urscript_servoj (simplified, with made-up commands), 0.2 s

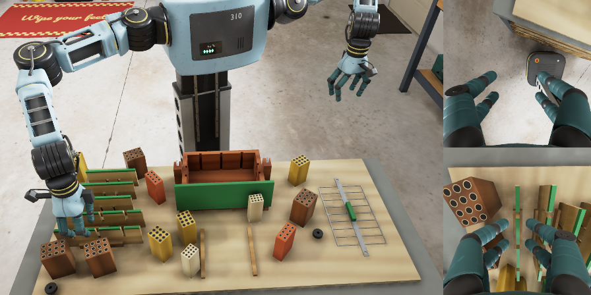R joints 72 80 -82 86 -93 80 25, 446 -496 949, 0 -1 -100, -95 31 0, 24, tips 19 -20 131, 19 21 131, -19 21 131, -19 -21 131. L joints 35 114 -39 141 -78 74 -55, 292 349 1038, 0 0 -100, 0 -100 0, 59, tips 19 38 131, 19 -38 131, -19 -38 131, -19 38 131. Torso joints 757. Base. Camera 1057 -367 1681, -69 27 -67, 36 93 0
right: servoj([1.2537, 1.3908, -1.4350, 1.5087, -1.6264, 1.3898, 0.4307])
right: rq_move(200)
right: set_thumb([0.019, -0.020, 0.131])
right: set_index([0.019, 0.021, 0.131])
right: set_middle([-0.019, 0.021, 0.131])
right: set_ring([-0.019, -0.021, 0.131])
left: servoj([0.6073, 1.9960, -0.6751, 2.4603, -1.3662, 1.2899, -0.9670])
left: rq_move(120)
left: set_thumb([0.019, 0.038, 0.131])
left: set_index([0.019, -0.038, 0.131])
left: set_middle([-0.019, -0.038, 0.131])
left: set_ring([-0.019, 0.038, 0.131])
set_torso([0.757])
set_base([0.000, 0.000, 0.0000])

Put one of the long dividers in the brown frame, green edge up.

right: servoj([1.2268, 1.3732, -1.4473, 1.4927, -1.6315, 1.3512, 0.4339])
right: rq_move(225)
right: set_thumb([0.019, -0.014, 0.131])
right: set_index([0.019, 0.015, 0.131])
right: set_middle([-0.019, 0.016, 0.131])
right: set_ring([-0.019, -0.016, 0.131])
left: rq_move(118)
set_base([0.000, 0.000, 0.0002])
